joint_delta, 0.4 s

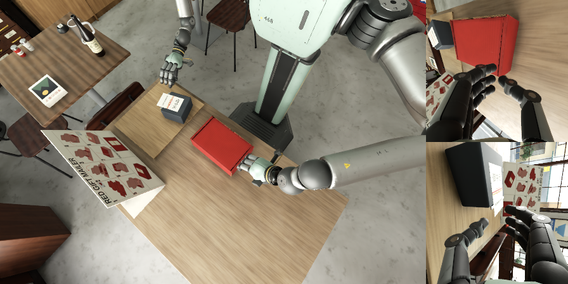R joints 58 93 -131 122 47 0 60, 420 -378 110, 88 31 -35, 33 10 94, 30, tips 0 -25 145, 23 23 147, 0 23 147, -23 23 147. L joints 91 55 -105 99 -51 23 48, 533 173 150, -1 -57 -82, 2 82 -57, 4, tips 0 11 145, 23 -10 147, 0 -10 147, -23 -9 146. Torso joints 770. Base. Camera 729 228 894, -24 -28 -93, -64 77 -6

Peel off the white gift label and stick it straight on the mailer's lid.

R349341577359703518530499t500500500i500500500 L501502500503500499501501t500501500i500500500m500500500r500500500 B500500500
